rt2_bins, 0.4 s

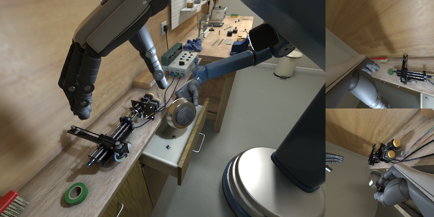R 551 -263 926, 16 98 7, 94 -13 -32, 0, tips 22 55 176, 34 77 178, 8 74 176, -14 61 79, -31 59 72. L 831 -68 1202, 0 0 -100, -100 0 0, 136, tips 21 15 175, 30 -148 177, 6 -149 178, -18 -150 173, -40 -147 146. Camera 838 215 1381, -22 -73 -65, -94 33 -6

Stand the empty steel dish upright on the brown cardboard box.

0 127 129 131 121 127 126 255 127 128 128 128 128 128 128 129 129 128 128 128 128 128 128 131 134 121 128 128 127 0 128 128 128 128 128 128 128 128 128 128 128 128 128 128 128
